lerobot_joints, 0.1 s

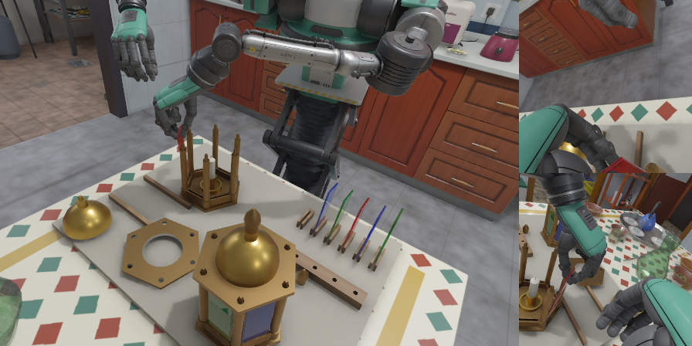R joints 41 100 -34 116 118 -46 -10, 453 -312 245, -2 27 -96, 89 44 10, 30, tips 15 24 124, 21 69 126, 4 69 125, -12 70 122, -28 72 109. L joints 88 1 -80 65 81 -60 -5, 540 -176 172, -3 3 -100, -39 92 3, 0, tips 15 -40 124, 23 -54 125, 6 -53 125, -10 -43 56, -22 -42 51. Torso joints 229. Base. Camera 1015 194 515, -75 -28 -60, -41 91 10
{"right_j1.pos": 41.3, "right_j2.pos": 99.5, "right_j3.pos": -33.5, "right_j4.pos": 116.4, "right_j5.pos": 118.3, "right_j6.pos": -45.6, "right_j7.pos": -10.1, "right_grip.pos": 31, "right_thumb_x.pos": 15.1, "right_thumb_y.pos": 24.1, "right_thumb_z.pos": 124.1, "right_index_x.pos": 21.0, "right_index_y.pos": 69.3, "right_index_z.pos": 125.7, "right_middle_x.pos": 4.1, "right_middle_y.pos": 69.3, "right_middle_z.pos": 125.3, "right_ring_x.pos": -12.4, "right_ring_y.pos": 70.1, "right_ring_z.pos": 121.7, "right_little_x.pos": -27.6, "right_little_y.pos": 72.0, "right_little_z.pos": 109.3, "left_j1.pos": 88.4, "left_j2.pos": 1.2, "left_j3.pos": -80.0, "left_j4.pos": 65.1, "left_j5.pos": 80.6, "left_j6.pos": -59.7, "left_j7.pos": -5.0, "left_grip.pos": 0, "left_thumb_x.pos": 14.7, "left_thumb_y.pos": -39.6, "left_thumb_z.pos": 123.7, "left_index_x.pos": 22.7, "left_index_y.pos": -53.9, "left_index_z.pos": 124.9, "left_middle_x.pos": 6.5, "left_middle_y.pos": -52.7, "left_middle_z.pos": 125.1, "left_ring_x.pos": -10.4, "left_ring_y.pos": -43.3, "left_ring_z.pos": 55.6, "left_little_x.pos": -22.1, "left_little_y.pos": -42.0, "left_little_z.pos": 50.7, "t1.pos": 228.8, "forward.pos": 0.0, "left.pos": 0.0, "turn_left.pos": 0.0}

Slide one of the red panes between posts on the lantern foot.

{"right_j1.pos": 41.3, "right_j2.pos": 99.5, "right_j3.pos": -33.5, "right_j4.pos": 116.4, "right_j5.pos": 118.3, "right_j6.pos": -45.6, "right_j7.pos": -10.1, "right_grip.pos": 31, "right_thumb_x.pos": 15.1, "right_thumb_y.pos": 24.7, "right_thumb_z.pos": 124.3, "right_index_x.pos": 21.0, "right_index_y.pos": 69.4, "right_index_z.pos": 125.7, "right_middle_x.pos": 4.1, "right_middle_y.pos": 69.2, "right_middle_z.pos": 125.4, "right_ring_x.pos": -12.4, "right_ring_y.pos": 70.5, "right_ring_z.pos": 121.8, "right_little_x.pos": -27.6, "right_little_y.pos": 71.9, "right_little_z.pos": 109.4, "left_j1.pos": 88.0, "left_j2.pos": 1.3, "left_j3.pos": -80.1, "left_j4.pos": 65.1, "left_j5.pos": 80.3, "left_j6.pos": -59.4, "left_j7.pos": -5.1, "left_grip.pos": 0, "left_thumb_x.pos": 14.8, "left_thumb_y.pos": -54.7, "left_thumb_z.pos": 117.7, "left_index_x.pos": 21.5, "left_index_y.pos": -47.1, "left_index_z.pos": 122.2, "left_middle_x.pos": 5.5, "left_middle_y.pos": -43.8, "left_middle_z.pos": 120.3, "left_ring_x.pos": -10.1, "left_ring_y.pos": -42.7, "left_ring_z.pos": 55.6, "left_little_x.pos": -21.5, "left_little_y.pos": -41.5, "left_little_z.pos": 51.1, "t1.pos": 228.9, "forward.pos": 0.1, "left.pos": 0.1, "turn_left.pos": 0.0}
